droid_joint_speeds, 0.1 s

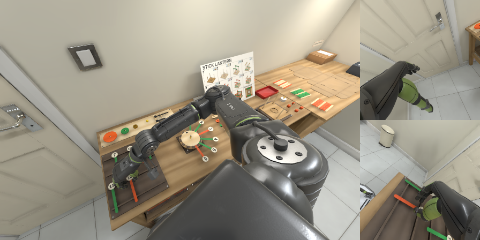R joints 67 40 -98 118 59 -39 6, 346 -12 42, 1 6 -100, 22 97 6, 18, tips 15 30 124, 24 64 126, 7 63 126, -10 41 66, -22 39 60. L joints -24 73 69 114 86 -100 8, 325 494 344, 0 0 -100, -100 0 0, 96, tips 15 12 123, 21 -106 124, 4 -106 125, -13 -107 122, -28 -104 102. Torso joints 445. Base. Head -41 48. Camera 81 -50 607, 50 -44 -74, -66 -75 0

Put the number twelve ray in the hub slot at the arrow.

[-0.03, -0.04, -0.13, -0.11, -0.09, 0.14, 0.01, 0.80, 0.000, 0.000, 0.000, 0.000, 0.000, 0.000, 0.000, 0.000, 0.000, 0.000, 0.000, 0.000, 0.000, 0.000, 0.000, 0.00, 0.00, 0.00, 0.00, 0.00, 0.00, 0.00, 0.00, 0.000, 0.000, 0.000, 0.000, 0.000, 0.000, 0.000, 0.000, 0.000, 0.000, 0.000, 0.000, 0.000, 0.000, 0.000, 0.002, 0.000, 0.000, 0.00, 0.00, 0.00]
